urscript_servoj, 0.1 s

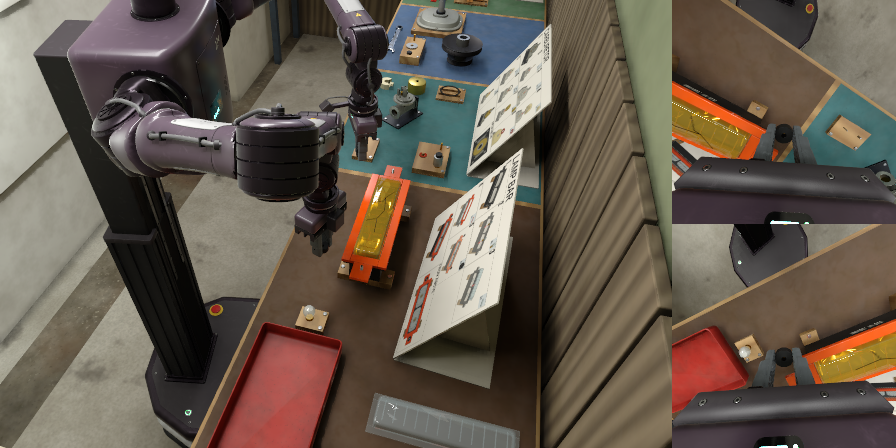R joints 113 33 -127 130 -60 1 -149, 337 -129 139, 0 0 -100, 52 86 0, 23. L joints 97 48 -109 117 -75 -2 171, 406 188 139, 0 0 -100, -24 97 0, 23. Torso joints 823. Base. Camera 415 -850 950, -5 69 -72, 100 7 0
servoj([1.9794, 0.5779, -2.2189, 2.2627, -1.0391, 0.0089, -2.5933]) # right
rq_move(201) # right
servoj([1.6980, 0.8420, -1.9082, 2.0365, -1.3145, -0.0372, 2.9921]) # left
rq_move(201) # left
set_torso([0.823])
set_base([0.000, 0.000, 0.0000])

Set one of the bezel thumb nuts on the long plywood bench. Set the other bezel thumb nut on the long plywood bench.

servoj([1.9016, 0.5341, -2.2324, 2.3157, -1.0166, -0.1007, -2.5126]) # right
rq_move(211) # right
servoj([1.6412, 0.9036, -1.9370, 2.1261, -1.2824, -0.1242, 3.0120]) # left
rq_move(214) # left
set_base([0.000, 0.000, 0.0001])
